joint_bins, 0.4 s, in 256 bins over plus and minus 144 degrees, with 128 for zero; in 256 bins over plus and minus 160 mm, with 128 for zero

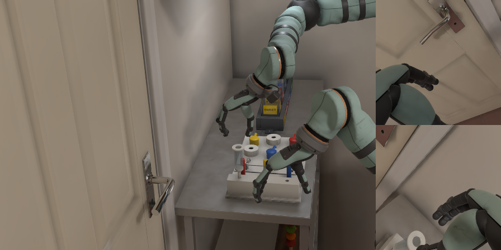R joints 85 24 -78 81 79 -100 123, 554 2 184, 0 0 -100, 97 -25 0, 41, tips 13 13 105, 18 67 106, 4 67 106. L joints 27 27 2 115 66 -127 64, 491 293 190, 0 0 -100, -100 -9 0, 81, tips 13 10 103, 18 -89 104, 3 -89 105. Torso joints 339. Base. Camera 649 1265 828, 2 -90 -44, -100 2 -7

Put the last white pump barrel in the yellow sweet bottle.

127 128 128 128 127 129 128 131 128 128 128 128 128 128 128 128 128 128 128 128 128 128 128 128 255 128 128 128 128 128 128 128 128 128 128 128 128 128
